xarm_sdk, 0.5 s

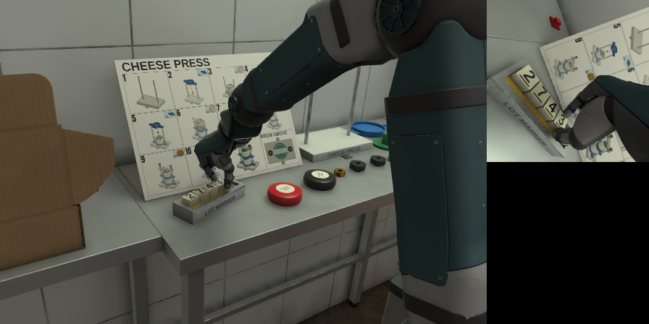R -28 -537 48, -32 -9 -94, 26 -97 1, 11, tips 14 28 124, 15 63 125, 6 45 63. Base. Camera 400 103 430, -55 -73 -40, -81 59 5
arm.set_servo_cartesian([-28.2, -537.4, 47.7, 179.7, 19.5, 14.8])
arm.set_gripper_position(94)
arm.move_thumb(14.3, 28.1, 123.9)
arm.move_index(15.2, 62.9, 125.0)
arm.move_middle(6.4, 44.5, 63.2)
base.move(0.0, 0.0, 0.0)

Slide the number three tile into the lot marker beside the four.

arm.set_servo_cartesian([-24.0, -538.3, 76.9, 179.9, 19.4, 14.9])
arm.set_gripper_position(224)
arm.move_thumb(15.2, 19.3, 123.9)
arm.move_index(15.3, 75.6, 125.3)
arm.move_middle(6.4, 42.5, 70.2)
